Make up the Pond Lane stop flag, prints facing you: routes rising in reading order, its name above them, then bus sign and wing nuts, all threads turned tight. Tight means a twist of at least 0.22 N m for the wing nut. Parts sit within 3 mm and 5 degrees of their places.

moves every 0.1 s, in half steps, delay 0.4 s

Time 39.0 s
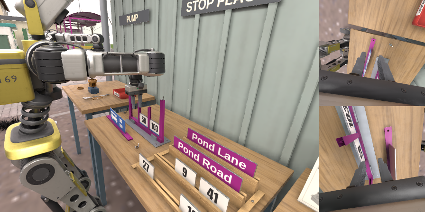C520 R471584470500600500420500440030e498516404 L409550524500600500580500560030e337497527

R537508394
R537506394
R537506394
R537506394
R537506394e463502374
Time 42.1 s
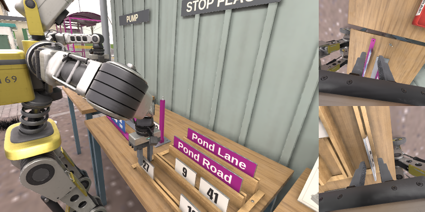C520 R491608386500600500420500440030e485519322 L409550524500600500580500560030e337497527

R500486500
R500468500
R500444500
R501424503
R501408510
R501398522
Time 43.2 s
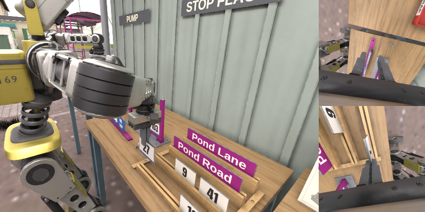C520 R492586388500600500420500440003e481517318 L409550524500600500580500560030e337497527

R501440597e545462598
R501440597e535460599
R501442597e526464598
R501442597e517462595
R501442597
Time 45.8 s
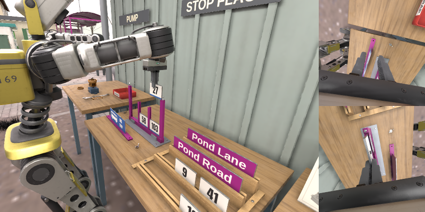C520 R498551456500600500420500440003e502499384 L409550524500600500580500560030e337497527

R500574500e502524504
R500574500
R500570500
R500560500
R500544500
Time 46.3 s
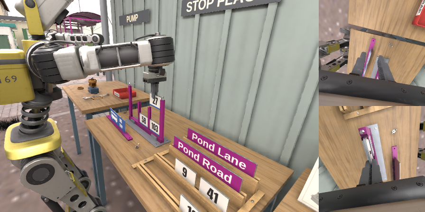C520 R498566456500600500420500440003e503505385 L409550524500600500580500560030e337497527

R500526500
R500512500
hold
hold
R500500500500500500527
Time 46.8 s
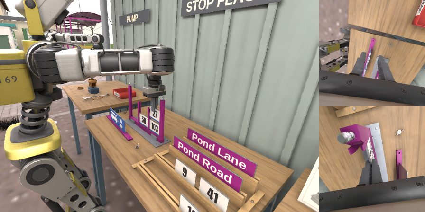C520 R498583456500600500420500440003e503513386 L409550524500600500580500560030e337497527

hold
hold
hold
R500492500
R500476500
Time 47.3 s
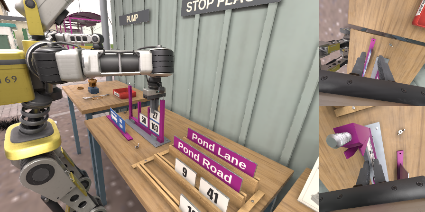C520 R498585456500600500420500440026e503513386 L409550524500600500580500560030e337497527

R491454495
R479434485
R466432463
R460450435
R474474413
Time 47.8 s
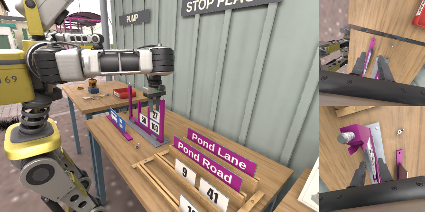C520 R498581456500600500420500440030e503512386 L409550524500600500580500560030e337497527

R502496398
R526510394
R537516394e484508389
R539516395
R538516397
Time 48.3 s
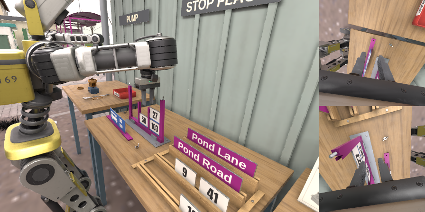C520 R490569441500600500420501440030e504506373 L409550524500600500580500560030e337497527

R538516397
R541516396
R541516396
R539516395
R540516398
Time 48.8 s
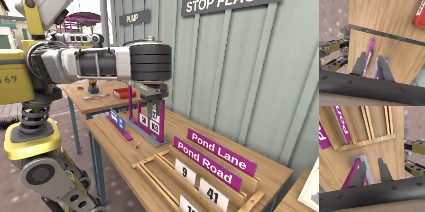C520 R500573413500600501420500440030e499509343 L409550524500600500580500560030e337497527

R540516398
R540516398
R541514396
R541514396
R538516397e452514471
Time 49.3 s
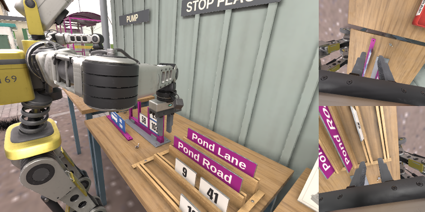C520 R510577385500600500420500440030e484515320 L409550524500600500580500560030e337497527

R538518397e459514475
R539522399e470510484
R534536411e480506490
R528556432
R517562457
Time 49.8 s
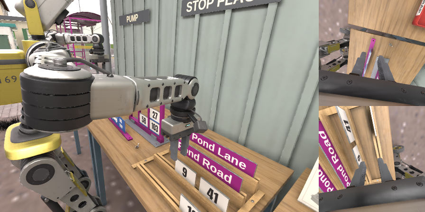C520 R521581357500600500420500440030e469518308 L409550524500600500580500560030e337497527

R507552481
R503532495
R500514500
hold
hold
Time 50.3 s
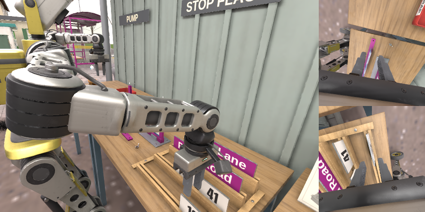C520 R527593338500600500420500440030e465519306 L409550524500600500580500560030e337497527

hold
R500512500
R502526501
R502538501
R500544500
R500540500
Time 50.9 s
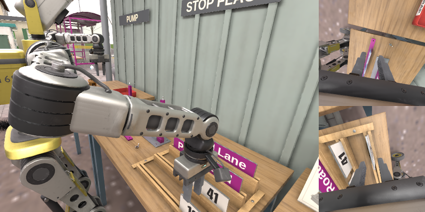C520 R527596338500600500420500440030e466519307 L409550524500600500580500560030e337497527

R500530500
R500516500
R500506500
hold
R500500500500500500470
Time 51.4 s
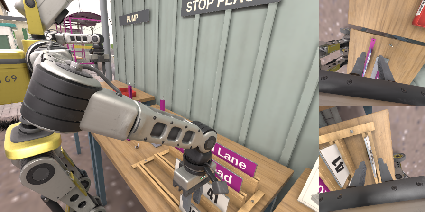C520 R528606338500600500420500440030e470518309 L409550524500600500580500560030e337497527

hold
hold
hold
R500496500
R500484500
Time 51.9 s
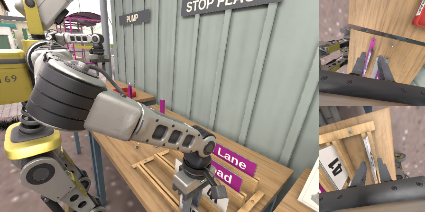C520 R528608338500600500420500440012e471518310 L409550524500600500580500560030e337497527

R500468500
R500446500
R498428503e476506485
R495410511e473512486
R489404526
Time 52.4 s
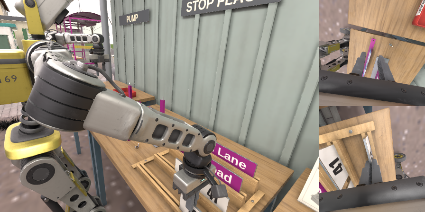C520 R528607338500600500420500440003e470518309 L409550524500600500580500560030e337497527

R479416553
R470438575
R464460593
R461476601
R459482604
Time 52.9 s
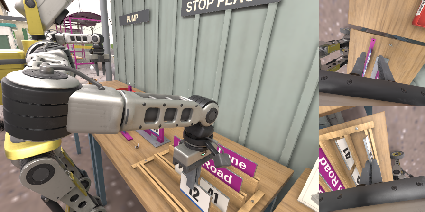C520 R527589340500600500420500440003e464520306 L409550524500600500580500560030e337497527

R459482604
R458482603
R459482601
R460482602
R460482602
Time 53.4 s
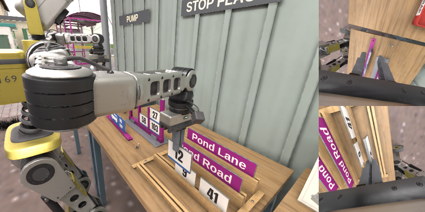C520 R517576365500600500420500440003e471517310 L409550524500600500580500560030e337497527

R460482602e560476574
R459482601e557472582
R460482602e553468594
R460482602e547474599
R460480602e539478604
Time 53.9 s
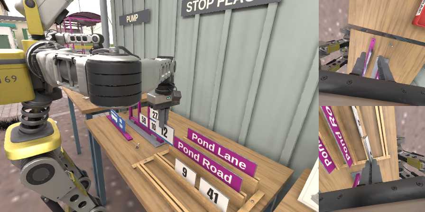C520 R507571392500600500420500440003e487514323 L409550524500600500580500560030e337497527

R459482601e531480606
R459482601e522480610
R459482604e512480613
R459482604e503482613
R460480602e495484607
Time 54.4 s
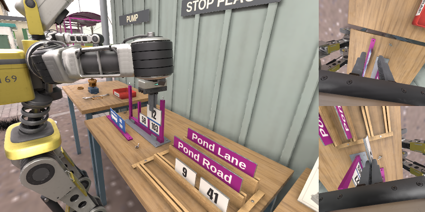C520 R496566420500600499420500440003e500507348 L409550524500600500580500560030e337497527

R459480601e486484607
R461484601
R469488596
R478496585
R495510570
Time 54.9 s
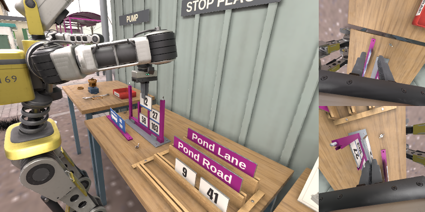C520 R485561448500600499420500440003e503501378 L409550524500600500580500560030e337497527

R509522555
R517524541
R515520528
R509512515
hold
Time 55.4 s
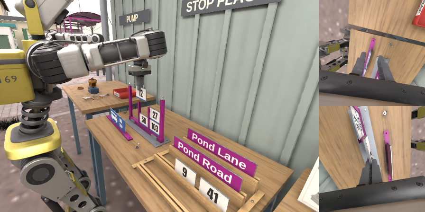C520 R478559470500600499420500440003e497501402 L409550524500600500580500560030e337497527

hold
hold
R500508500
R500516500
R501522498
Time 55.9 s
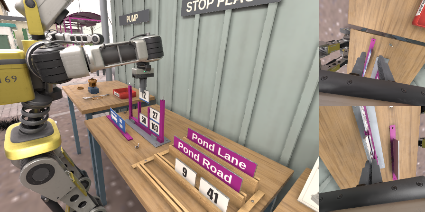C520 R481564478500600500420500440003e495504408 L409550524500600500580500560030e337497527

R500524500
R500524500
R498526499
R500538500
R500548500500498500500
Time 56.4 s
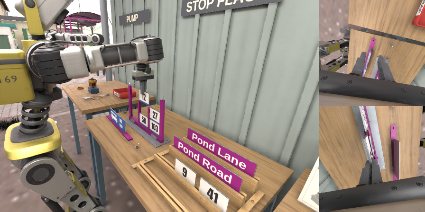C520 R481567478500600500420500440003e495505408 L409550524500600500580500560030e337497527

R500554500
R500554500500500500500
R500542500
R500526500
hold
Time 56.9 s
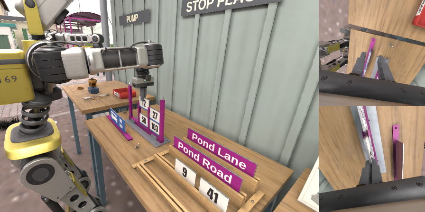C520 R481577478500600500421500439003e495510408 L409550524500600500580500560030e337497527

R500502500
hold
hold
R500500500500500500527
hold
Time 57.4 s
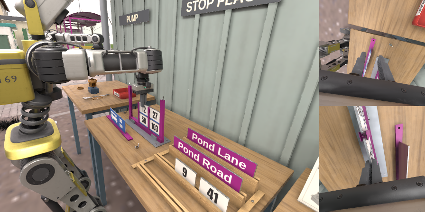C520 R481585478500600500420500440003e495515409 L409550524500600500580500560030e337497527

hold
hold
R500492500
R500476500
R493456493
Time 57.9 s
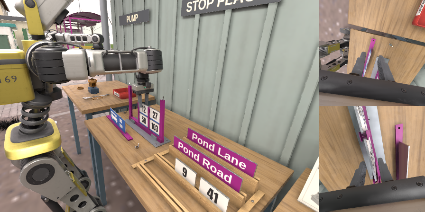C520 R481585478500600500420500440030e495515409 L409550524500600500580500560030e337497527

R478438482
R457438467
R436452447499502502500e511462471
R439470427499514502500
R464482410500532500500
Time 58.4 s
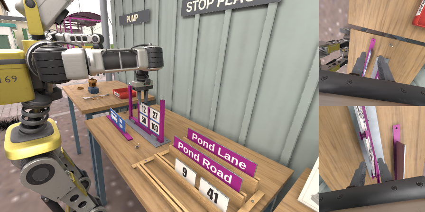C520 R481580478500600500420500440030e495512408 L409550524500600500580500560030e337497527

R502494402500548500500
R538504404499562502500
R559510407497568501500
R566510409497570501500
R567510410500570500500e503504392
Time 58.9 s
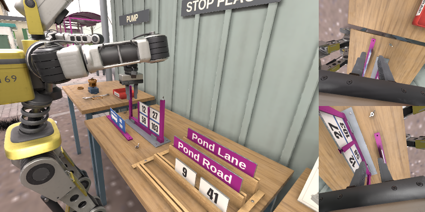C520 R468569459500600501412500452030e499504398 L409550524500600500580500560030e337497527

R567510410500570500500e494502391
R566510412498568499500
R565510413497568501500
R566510412499568502500
R566510412500568500500
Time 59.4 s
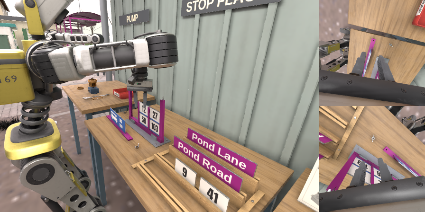C520 R484571435500600501401500514030e504504369 L409550524500600500580500560030e337497527

R566510412498568499500
R566510412498568499500
R566510412498568499500
R566508412498568499500
R568508413500568500500
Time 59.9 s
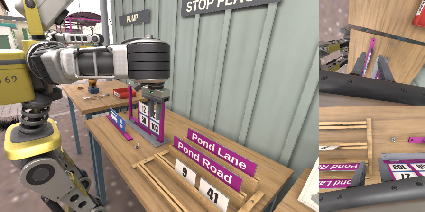C520 R501573411499600501429499570030e498508341 L409550524500600500580500560030e337497527

R566510412500570500500
R565510413498568499500
R565510413498568499500
R566510412498568499500
R566510412500568500500
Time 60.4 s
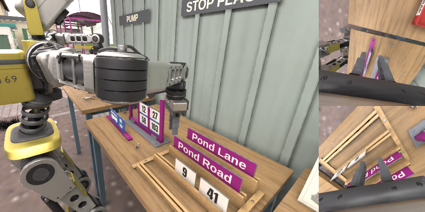C520 R519576387499600501485499599030e487514324 L409550524500600500580500560030e337497527

R565510413500568500500
R565516413498568499500
R559532424498560499500
R545552443499544497500
R526560465499528497500
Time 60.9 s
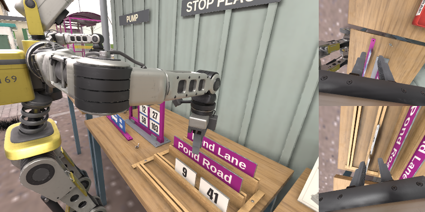C520 R536579363499600501547500588030e481516318 L409550524500600500580500560030e337497527

R512550484498512499500
R505532496500504500500
R502514501
hold
hold
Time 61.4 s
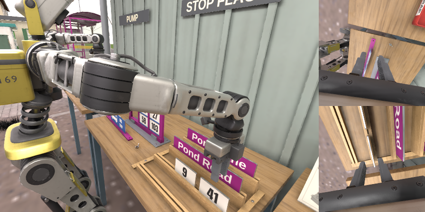C520 R548590347500600500580500560030e483516320 L409550524500600500580500560030e337497527

hold
R500512500
R500526500
R499540502
R501544503498498499500
R500540500
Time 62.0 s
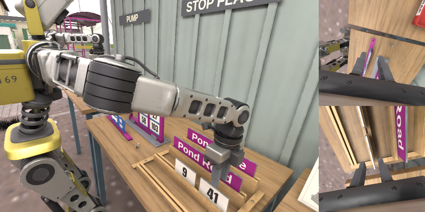C520 R548593347500600500580500560030e484517321 L409550524500600500580500560030e337497527

R500532500
R499518502
R500506500
hold
R500500500500500500470
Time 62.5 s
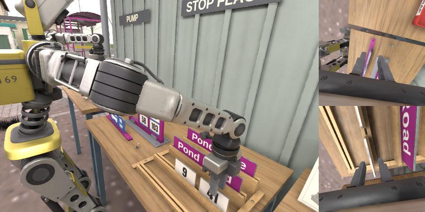C520 R548602347500600500580500561030e486518323 L409550524500600500580500560030e337497527

R500500500
hold
hold
R500496500
R500484500
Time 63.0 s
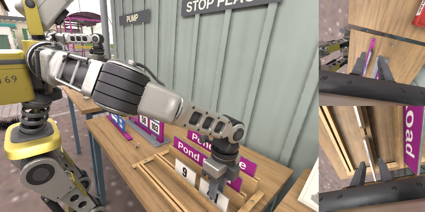C520 R548605347500600500580500561022e487519324 L409550524500600500580500560030e337497527

R500468500
R500448500
R499430502
R495410509
R486402522
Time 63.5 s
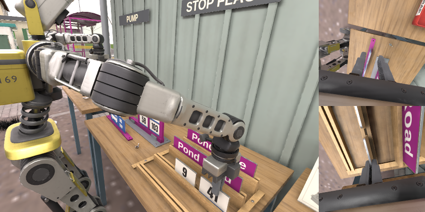C520 R548602347500600500579500561003e487519323 L409550524500600500580500560030e337497527

R472414546
R459432566
R450454582
R444470590
R444476595
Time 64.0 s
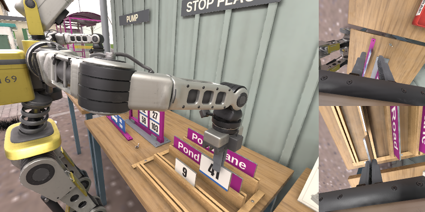C520 R546581351501600500580500561003e482516319 L409550524500600500580500560030e337497527

R445478593
R443478592
R443478592e527486533
R442476594e530482539
R443476592e535482550
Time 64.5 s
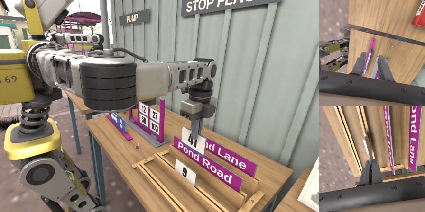C520 R532570373501600499580500561003e483515320 L409550524500600500580500560030e337497527

R443478592e536486555
R443476592e537484563
R443476592502500501500e535482569
R443476592e532478574
R443478592e529474583
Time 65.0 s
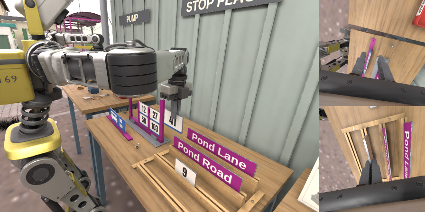C520 R517564398501600499579500561003e491512329 L409550524500600500580500560030e337497527

R443478592
R443476592
R445476593
R443476592
R443476592
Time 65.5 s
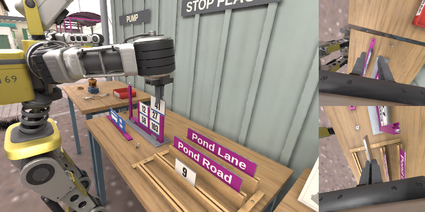C520 R502558423500600499579500561003e501506349 L409550524500600500580500560030e337497527

R443476592
R443478592
R443478592
R445476593e465476596
R443476592
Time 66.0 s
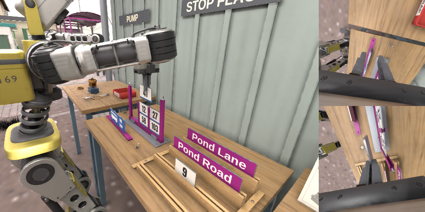C520 R487552448500600499580500561003e503501375 L409550524500600500580500560030e337497527

R444478590
R450480589
R459484585502502501500
R480496575
R500506561
